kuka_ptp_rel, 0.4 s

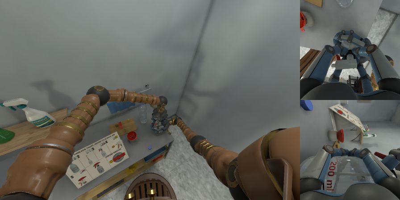R joints 36 28 -54 36 113 -97 -78, 582 -97 132, -13 99 1, 70 8 70, 4, tips 0 -18 174, 5 -4 173, -5 5 173, -19 1 171. L joints 0 79 -113 82 80 -67 -104, 590 -163 211, 1 2 -100, 98 -18 0, 25, tips 0 22 177, 22 1 177, 1 -23 177, -23 0 178. Torso joints 575. Base. Camera 118 -14 1038, 67 -9 -74, -14 -99 0

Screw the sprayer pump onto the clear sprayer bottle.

R: GRIP(0.0)
L: GRIP(10.6)
L: SET_middle({middle_x -1.0, middle_y 0.0, middle_z 0.0})
